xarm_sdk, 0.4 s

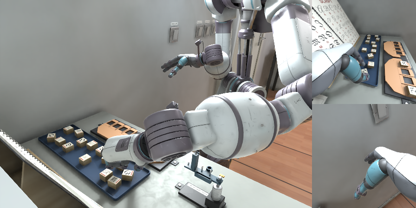R 335 -85 145, 82 -3 -58, -4 -100 0, 119, tips 21 -14 152, 30 130 154, 6 130 155. L 624 522 55, -18 -42 -89, -92 39 1, 17, tips 22 -31 154, 23 -84 155, 9 -54 93. Base. Camera 684 1030 474, -23 -88 -41, -97 23 4
right.set_servo_cartesian([335.4, -84.6, 145.0, -179.9, -54.8, -2.2])
right.set_gripper_position(850)
right.move_thumb(21.3, -13.6, 151.9)
right.move_index(29.9, 129.6, 153.6)
right.move_middle(5.8, 130.3, 154.5)
left.set_servo_cartesian([623.8, 521.6, 54.6, 179.5, -27.4, -112.5])
left.set_gripper_position(123)
left.move_thumb(21.7, -31.3, 153.6)
left.move_index(22.6, -84.2, 154.5)
left.move_middle(9.0, -53.8, 92.7)
base.move(0.0, 0.0, 0.0)

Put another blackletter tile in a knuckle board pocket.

right.set_servo_cartesian([335.3, -84.7, 145.1, -179.9, -54.8, -2.2])
right.move_thumb(21.2, -13.5, 151.9)
right.move_index(30.0, 129.5, 153.6)
left.set_servo_cartesian([624.1, 521.0, 48.2, 179.6, -27.1, -112.5])
left.set_gripper_position(125)
left.move_thumb(21.6, -32.1, 152.7)
left.move_index(22.6, -84.0, 154.3)
left.move_middle(8.9, -53.9, 92.9)
base.move(0.1, 0.0, 0.0)
